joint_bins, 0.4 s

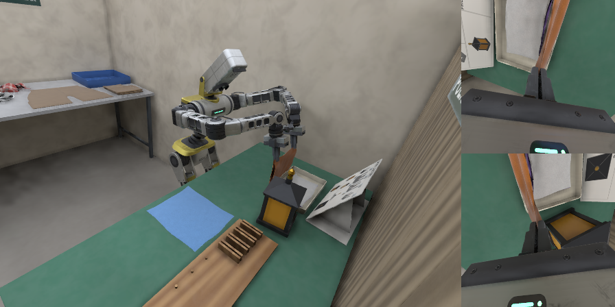R joints 100 14 -86 78 -96 91 -27, 534 -23 1032, 27 1 -96, 96 2 27, 2. L joints 114 38 -106 91 -84 79 -37, 532 182 1032, 27 1 -96, -96 -2 -27, 3. Torso joints 383. Base. Camera 915 -967 1596, -50 71 -50, 77 63 13

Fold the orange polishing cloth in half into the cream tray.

125 115 117 111 92 95 127 9 120 131 122 121 89 94 128 12 129 128 128 128
